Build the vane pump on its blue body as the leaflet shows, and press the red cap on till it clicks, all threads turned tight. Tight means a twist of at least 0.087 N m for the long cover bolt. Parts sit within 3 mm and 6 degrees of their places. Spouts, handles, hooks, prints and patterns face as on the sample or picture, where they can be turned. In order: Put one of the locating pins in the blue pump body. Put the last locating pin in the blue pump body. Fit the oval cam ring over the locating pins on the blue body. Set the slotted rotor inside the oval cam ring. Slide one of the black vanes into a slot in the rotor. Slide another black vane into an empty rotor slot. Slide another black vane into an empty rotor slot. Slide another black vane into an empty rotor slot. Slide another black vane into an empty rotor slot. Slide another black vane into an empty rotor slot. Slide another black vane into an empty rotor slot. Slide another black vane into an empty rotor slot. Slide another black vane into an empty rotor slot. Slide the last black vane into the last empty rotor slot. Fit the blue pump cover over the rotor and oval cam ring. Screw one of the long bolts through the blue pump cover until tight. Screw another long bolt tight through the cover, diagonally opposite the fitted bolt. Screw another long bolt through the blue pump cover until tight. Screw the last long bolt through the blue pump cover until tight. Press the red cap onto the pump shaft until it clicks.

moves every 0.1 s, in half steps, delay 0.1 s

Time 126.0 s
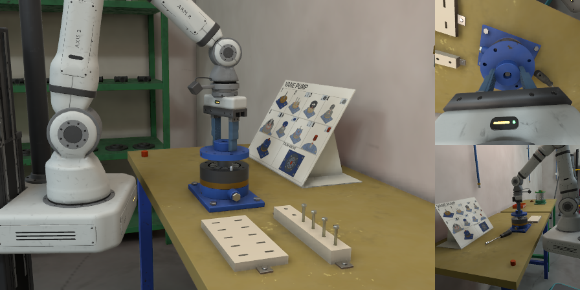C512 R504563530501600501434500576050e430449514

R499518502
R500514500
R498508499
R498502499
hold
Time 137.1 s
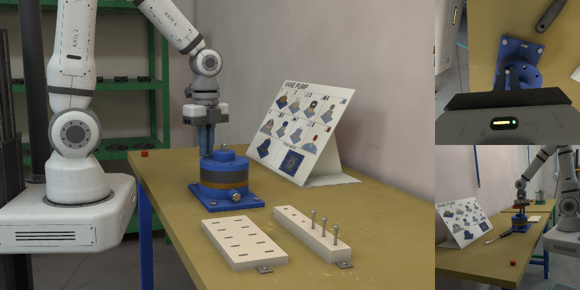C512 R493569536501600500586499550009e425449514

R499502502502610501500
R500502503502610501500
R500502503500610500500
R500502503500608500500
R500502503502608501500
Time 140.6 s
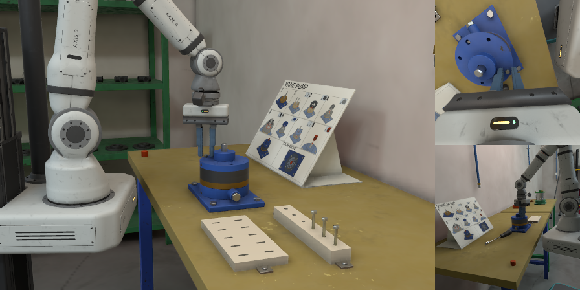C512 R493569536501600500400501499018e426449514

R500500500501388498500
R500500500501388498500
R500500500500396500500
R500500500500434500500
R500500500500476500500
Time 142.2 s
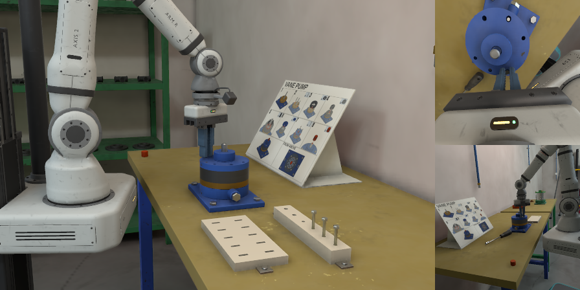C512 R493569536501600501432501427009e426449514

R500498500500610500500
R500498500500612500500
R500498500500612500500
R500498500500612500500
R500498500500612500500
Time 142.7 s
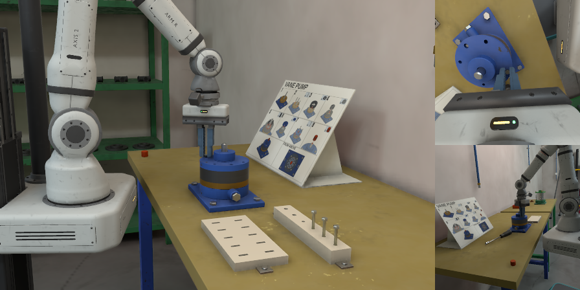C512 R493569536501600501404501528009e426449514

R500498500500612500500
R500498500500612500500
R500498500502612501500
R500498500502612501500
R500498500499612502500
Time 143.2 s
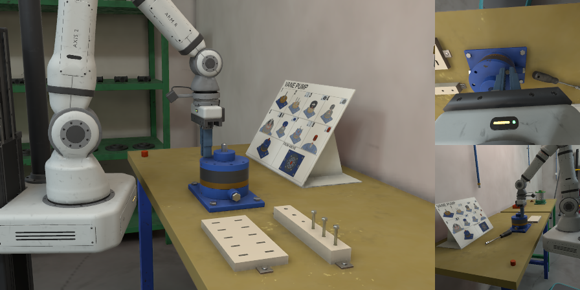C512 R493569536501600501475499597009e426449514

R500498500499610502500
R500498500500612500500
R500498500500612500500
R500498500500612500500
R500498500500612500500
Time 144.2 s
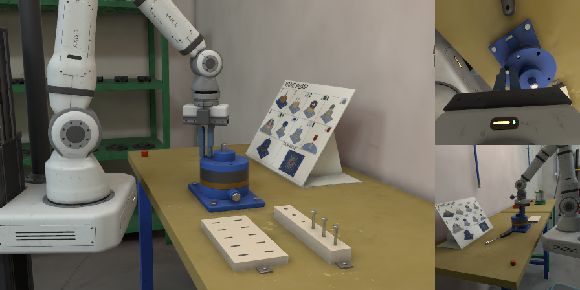C512 R493569536501600501597499475009e426449514

R502498501500612500500
R502498501500604500500
R502498501500566500500
hold
R502498501500504500500
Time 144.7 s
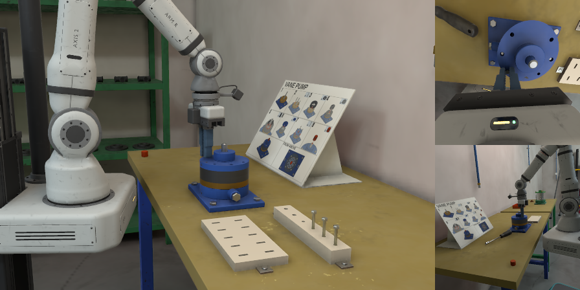C512 R493569536501600501549500413009e426449514

hold
hold
R502498501500498500510
R502498501500498500509
hold
R500500500
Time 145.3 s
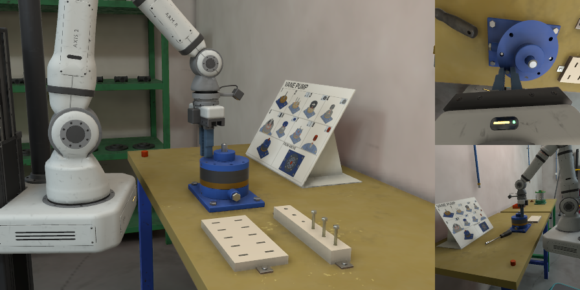C512 R493569536501600501548500412017e426449514

R498500499500494500500
R498500499500472500500
R500500500500444500500
R500500500500418500500
R500500500500398500500
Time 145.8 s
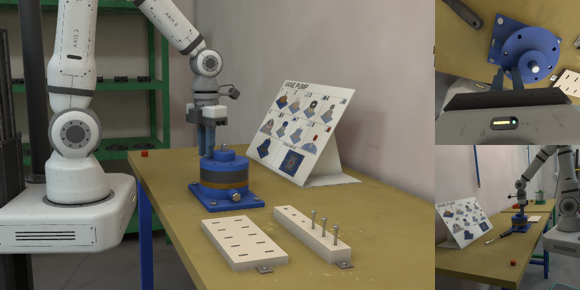C512 R493569536501600500571500430018e426449514

R500500500500390500500
R500500500500388500500
R500500500500388500500
R500500500500388500500
R500498500500388500500
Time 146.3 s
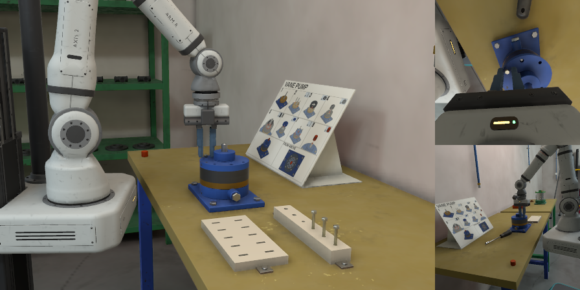C512 R493569536501600500597499524018e426449514

R500498500500388500500
R500500500500388500500
R500500500500388500500
R500500500500388500500
R500500500500388500500
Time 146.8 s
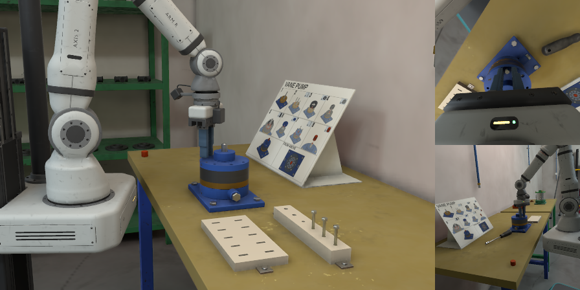C512 R493569536501600500538499592018e426449514

R500500500500388500500
R500500500500388500500
R500500500500388500500
R500500500500388500500
R500500500500388500500
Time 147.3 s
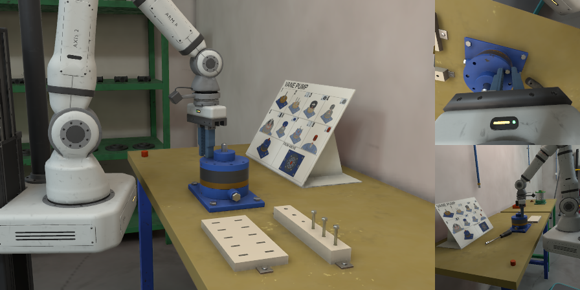C512 R493569536501600501432500573018e426449515

R500498500500388500500
R500498500500388500500
R500500500500388500500
R498500499500388500500
R498500499501388498500
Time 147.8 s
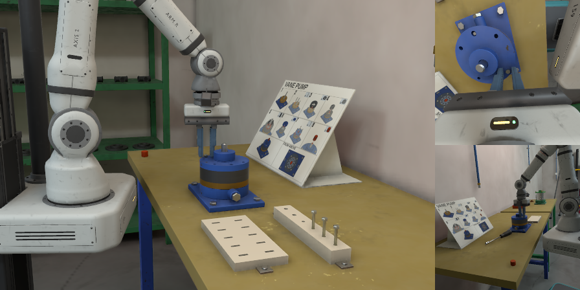C512 R493569536500600500402501478018e426449515

R500500500501388498500
R500500500500396500500
R500500500500434500500
hold
hold
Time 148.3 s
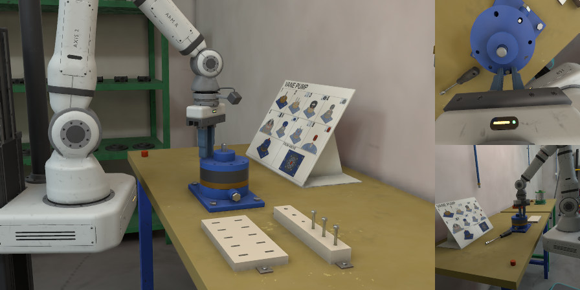C512 R493569536501600501447501415018e426449515

hold
R502500501500500500482
hold
hold
hold
hold
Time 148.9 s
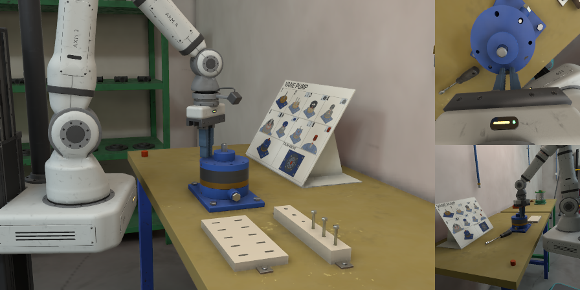C512 R493569536501600501449501414009e426449515

hold
R500498500500506500500
R500498500500528500500
R500498500500556500500
R500498500500582500500
R500498500500602500500
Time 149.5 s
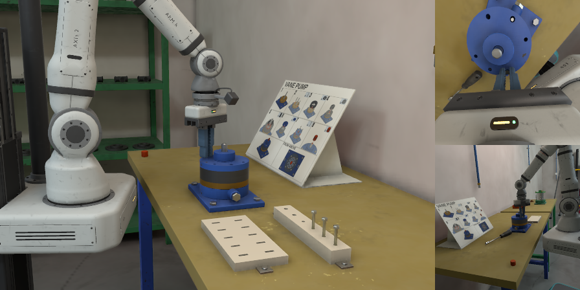C512 R493569536501600501432501427009e426449514

R500498500500610500500
R500498500500612500500
R502498501500612500500
R502498501499612502500
R502498501499612502500
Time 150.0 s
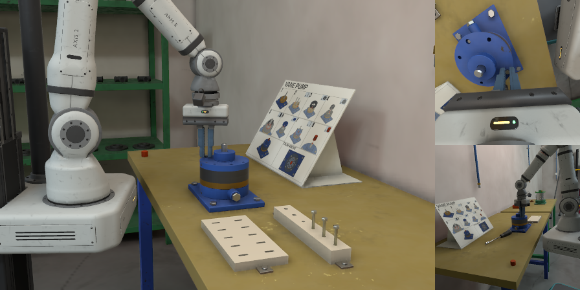C512 R493569536501600501402501517009e426449514

R502498501500612500500
R502498501500612500500
R502498501500612500500
R502498501500612500500
R502498501500612500500
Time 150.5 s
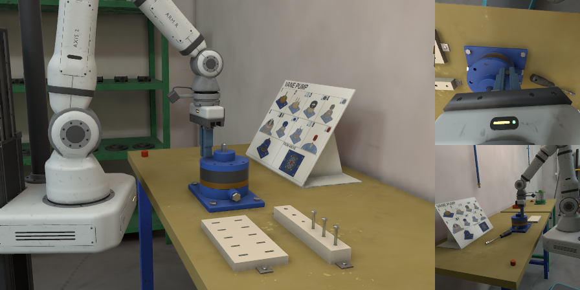C512 R493569536500600500455500590009e426449515

R502498501500612500500
R502498501500612500500
R502498501500612500500
R502498501500612500500
R500498500500612500500
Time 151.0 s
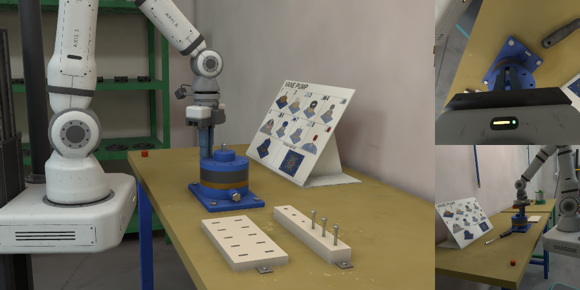C512 R493569536500600501555499584009e426449515

R500498500500612500500
R500498500500612500500
R500498500499612502500
R500498500499612502500
R500498500500612500500
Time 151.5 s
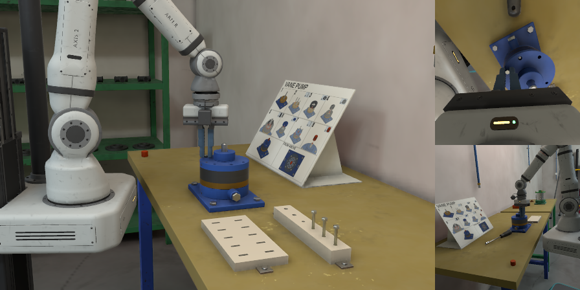C512 R493569536501600501599499485009e426449515

R500498500500612500500
R500498500500604500500
R500498500500566500500
hold
R500498500500504500500
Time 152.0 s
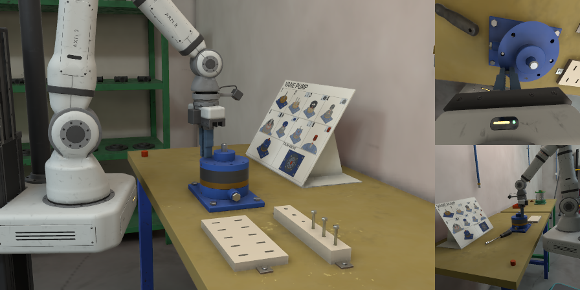C512 R493569536501600501550500413009e426449514

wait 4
R500496500
hold
hold
R500496500500500500510
R500496500500500500509
hold
R500498500
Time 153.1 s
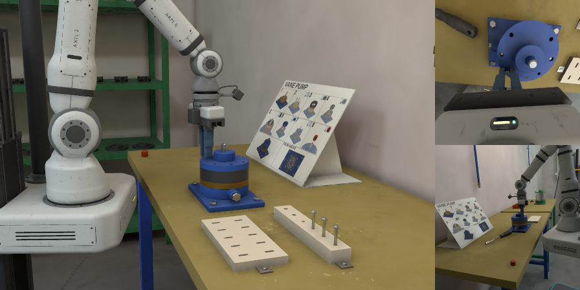C512 R493569536501600501548500412016e426449514

hold
hold
R500500500500484500500
R500500500500458500500
R500500500500430500500
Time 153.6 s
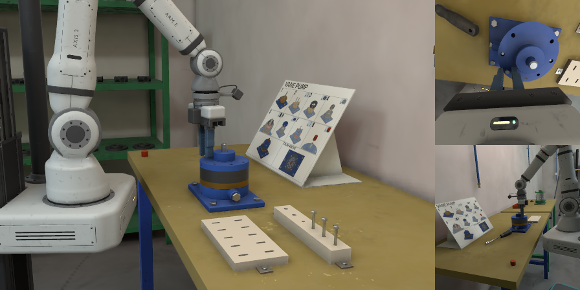C512 R493569536501600501556500417018e426449514

R500500500500406500500
R500500500500394500500
R500500500500390500500
R500500500500388500500
R500498500500388500500
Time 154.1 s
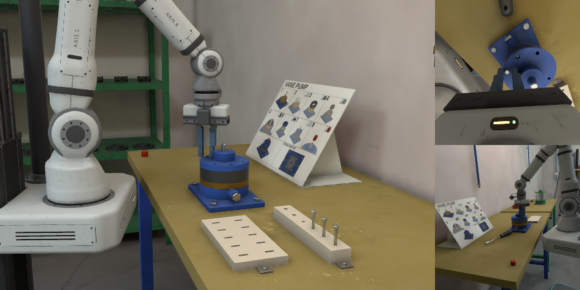C512 R493569536501600501600499493018e426449515

R500498500500388500500
R500500500501388498500
R497500500500388500500
R498500499500388500500
R500500500500388500500
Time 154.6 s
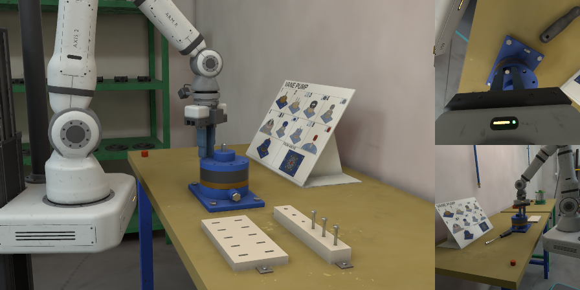C512 R493569536501600500557499582018e426449515

R500500500500388500500
R500500500500388500500
R500500500500388500500
R500500500500388500500
R500498500500388500500
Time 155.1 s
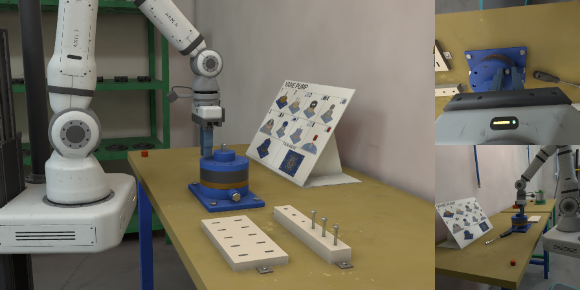C512 R493569536501600500458500591018e426449515

R500498500500388500500
R500500500500388500500
R500500500500388500500
R500500500500388500500
R500500500501388498500
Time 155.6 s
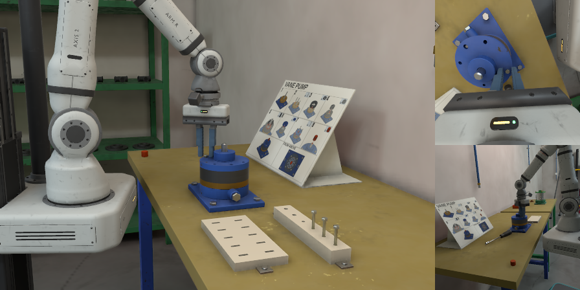C512 R493569536501600500400501510018e426449515

R500500500501388498500
R500500500500388500500
R500498500500388500500
R500500500500414500500
R500500500500458500500
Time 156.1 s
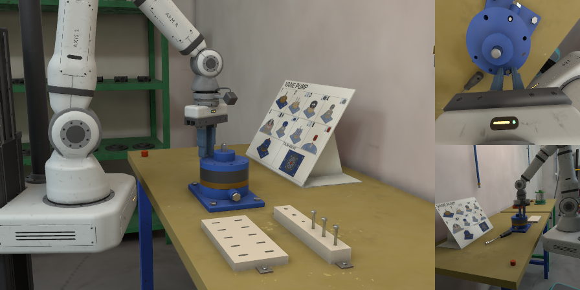C512 R493569536501600501433501425018e426449515

R500500500500488500500
hold
hold
R500500500500500500482
hold
hold
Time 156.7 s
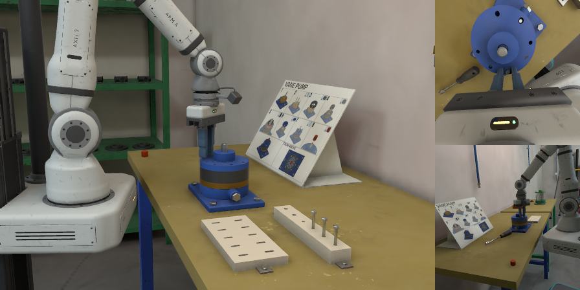C512 R493569536501600501449501414018e426449515

hold
hold
hold
R502500501500516500500
R502500501500542500500
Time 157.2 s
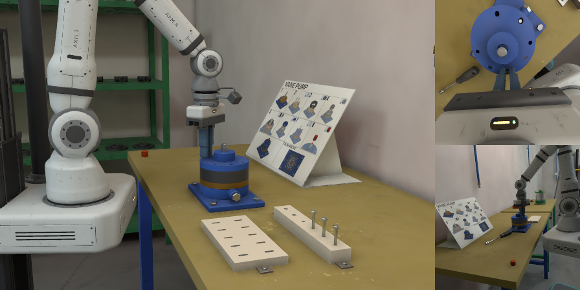C512 R493569536501600501448501415009e426449515

R502498501500570500500
R502498501500594500500
R502498501500608500500
R502498501500614500500
R502498501500614500500
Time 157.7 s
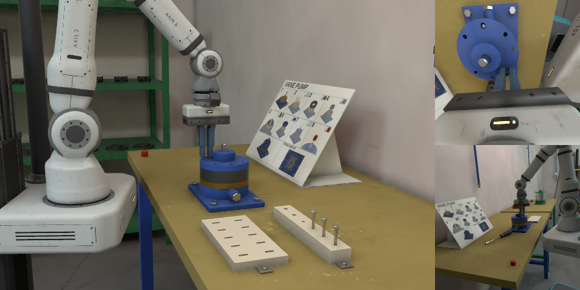C512 R493569536501600501403501475009e426449515

R502498501500614500500
R502498501500614500500
R502498501500612500500
R502498501500612500500
R502498501500614500500
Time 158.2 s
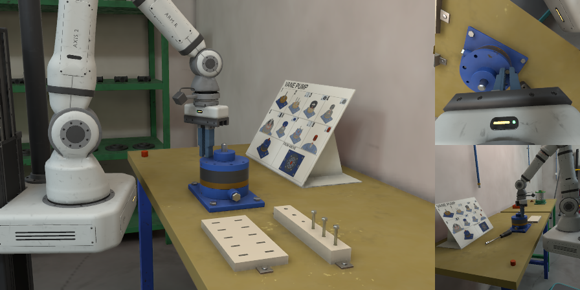C512 R493569536501600501429500571009e426449514

R502498501500614500500
R502498501500612500500
R502498501500612500500
R502498501500614500500
R502498501500614500500
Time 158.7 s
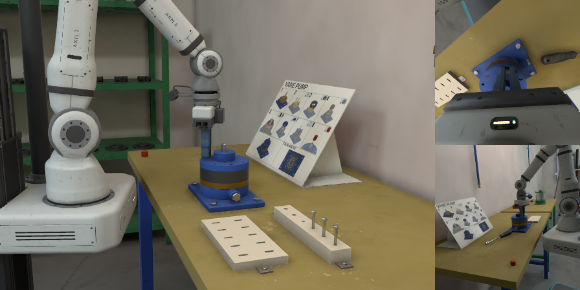C512 R493569536501600500515500599009e426449515

R502498501500612500500
R502498501500612500500
R502498501500612500500
R502498501500612500500
R502498501500612500500
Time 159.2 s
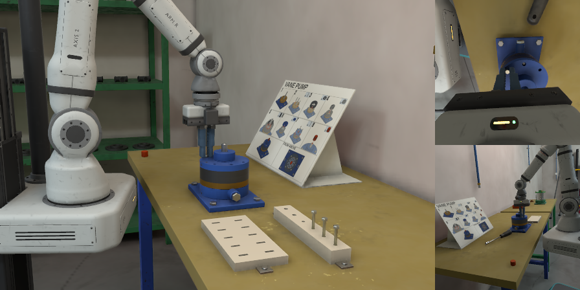C512 R493569536501600500596499527009e426449515

R502498501500612500500
R502498501500614500500
R502498501500614500500
R502498501500612500500
R502498501500588500500
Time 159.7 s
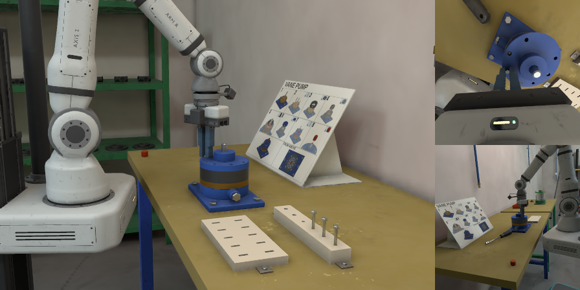C512 R493569536500600501572500430009e426449515

R502498501500544500500
hold
hold
R502498501500500500510
R502498501500500500509
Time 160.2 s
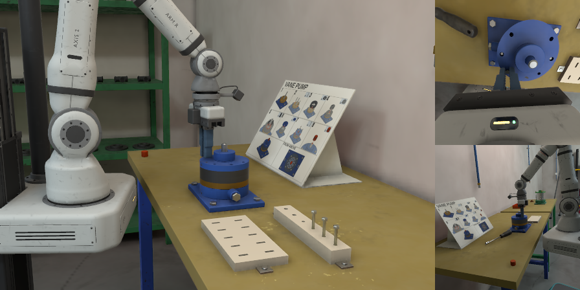C512 R493569536500600501548500412009e426449515

R500500500
hold
R498500499500494500500
R500500500500472500500
R500500500500444500500
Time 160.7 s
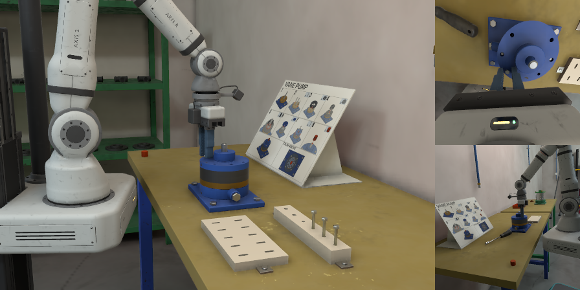C512 R493569536500600501552500414018e426449515

R500500500501418498500
R500500500501398498500
R500498500500390500500
R500498500500388500500
R500500500500388500500
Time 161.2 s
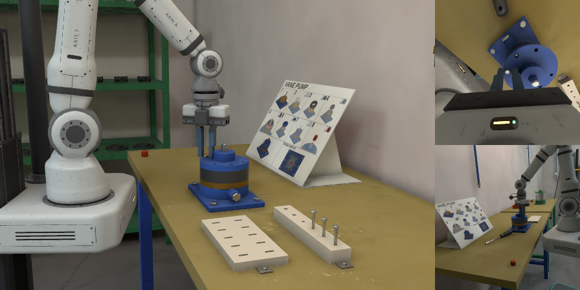C512 R493569536501600501598499482018e426449515

R500500500500388500500
R500500500500388500500
R500500500500388500500
R500500500500388500500
R500500500500388500500
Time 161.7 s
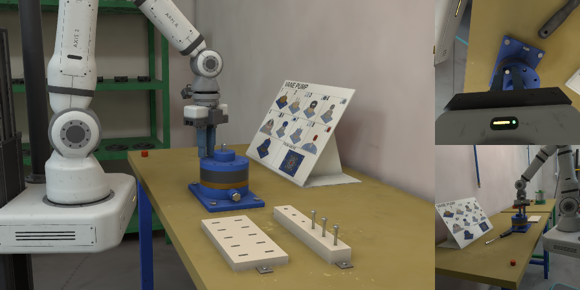C512 R493569536501600500565499576018e426449515

R500500500500388500500
R500500500500388500500
R500500500500388500500
R500500500500388500500
R500498500500388500500
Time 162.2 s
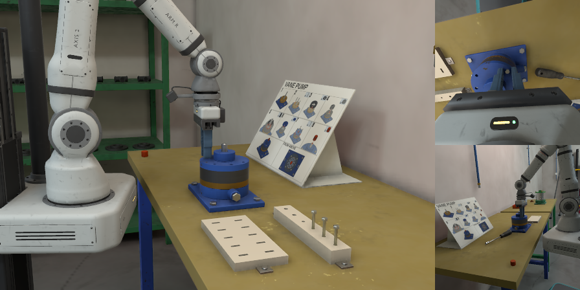C512 R493569536501600500467500594018e426449515

R500498500500388500500
R500500500500388500500
R500500500500388500500
R500500500500388500500
R500500500500388500500
